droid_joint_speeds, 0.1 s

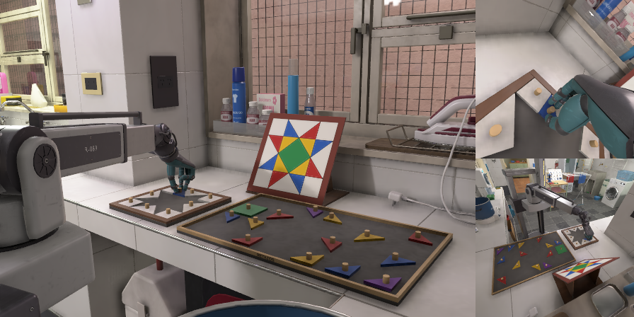R joints -13 84 167 -15 -50 26, 788 154 899, 0 1 -100, 99 -11 0, 20, tips 15 30 122, 23 65 123, 6 65 123, -9 31 78, -18 32 70. Torso joints 666. Base. Camera -388 -659 1307, 87 44 -21, 44 -90 -3

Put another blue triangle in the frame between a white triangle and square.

[0.00, 0.11, -0.004, 0.02, -0.10, -0.03, 0.77, 0.000, 0.000, 0.000, 0.000, 0.000, 0.000, 0.000, 0.009, 0.000, 0.000, 0.000, 0.000, 0.000, 0.000, 0.000, 0.001, 0.000, 0.000, 0.00]
